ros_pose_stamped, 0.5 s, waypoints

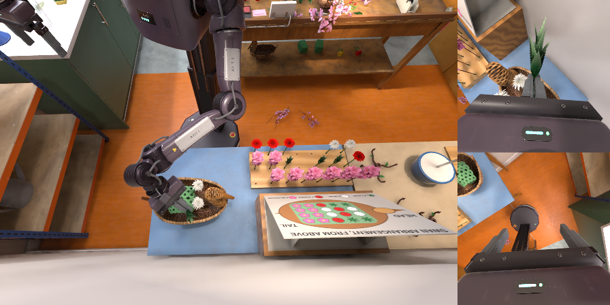R 402 -192 536, 0 -1 -100, 0 -100 1, 110. L 634 315 232, 12 61 -79, 93 -35 -12, 2. Base. Camera 659 493 960, -34 -16 -92, -39 92 -2
right_pose: {position: {x: 0.4017, y: -0.1916, z: 0.5364}, orientation: {x: 1.000, y: 0.000, z: 0.001, w: 0.003}}
right_gripper: {position: 0.1100}
left_pose: {position: {x: 0.6339, y: 0.3149, z: 0.2318}, orientation: {x: -0.787, y: -0.523, z: -0.232, w: 0.231}}
left_gripper: {position: 0.0025}
base: {forward: 0.0000, left: 0.0000, turn_left: 0.000}

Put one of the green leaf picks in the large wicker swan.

right_pose: {position: {x: 0.4017, y: -0.1931, z: 0.5362}, orientation: {x: 1.000, y: 0.000, z: 0.001, w: 0.003}}
left_pose: {position: {x: 0.6597, y: 0.3111, z: 0.1910}, orientation: {x: -0.761, y: -0.558, z: -0.174, w: 0.283}}
left_gripper: {position: 0.0004}
base: {forward: 0.0000, left: -0.0001, turn_left: 0.000}
